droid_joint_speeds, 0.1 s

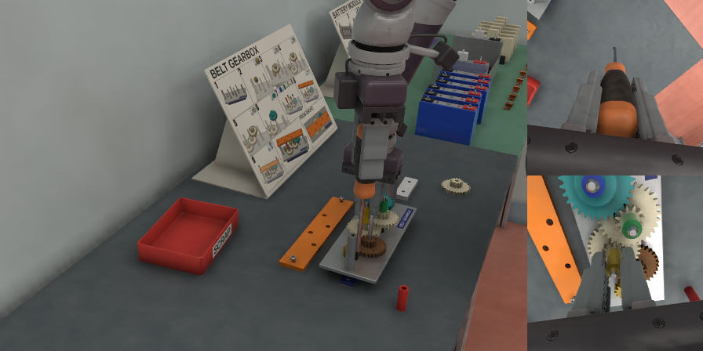R joints -38 45 28 82 0 24 -51, 392 73 943, 1 0 -100, -100 1 -1, 17. L joints 32 -2 24 110 0 47 -1, 322 356 1181, 0 -1 -100, -53 85 0, 30. Torso joints 850. Base. Camera 127 1055 1541, 38 -79 -47, -90 -45 2

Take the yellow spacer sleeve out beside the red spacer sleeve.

[0.00, 0.00, 0.00, 0.00, 0.00, 0.00, 0.00, 1.00, 0.00, 0.00, 0.00, 0.00, 0.00, 0.00, 0.00, 0.78, 0.000, 0.000, 0.000, 0.00]
